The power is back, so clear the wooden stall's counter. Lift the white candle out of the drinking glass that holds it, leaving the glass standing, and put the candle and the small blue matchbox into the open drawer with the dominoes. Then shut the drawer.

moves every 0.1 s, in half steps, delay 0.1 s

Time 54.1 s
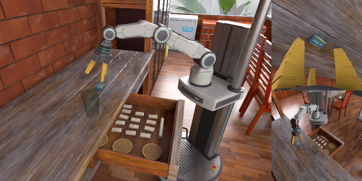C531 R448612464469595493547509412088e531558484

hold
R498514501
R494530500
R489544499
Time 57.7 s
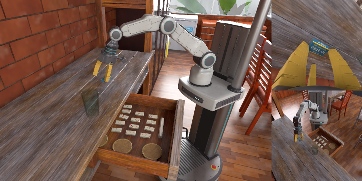C531 R458612463469595492551510415064e538547484

R603510475503480497500
R607516474503480497500
R609516473503478497500
R609516473505476496500
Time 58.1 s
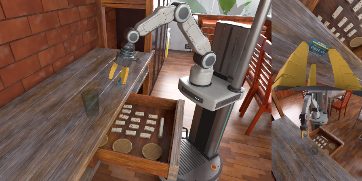C531 R480614458471595490563511423064e553532484

R606516472503476497500
R606518472503476497500
R606518472503474497500
R606516472503472497500
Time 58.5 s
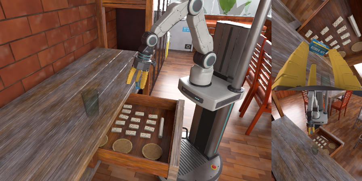C531 R506619452474596487578513439064e570522484

R606514470503470497500
R604522470503468497500
R602532471504468499500
R582552474502474499500
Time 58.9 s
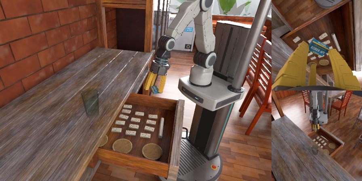C531 R526623447478596485589514456064e578519484

R557574482501482498500
R532574489501490498500
R511552495
R501528498
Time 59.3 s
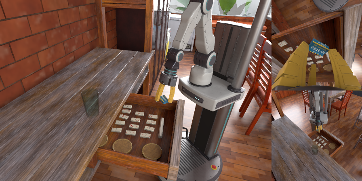C531 R536637444480597484594514468064e576521477

hold
hold
R499502502
R499512502
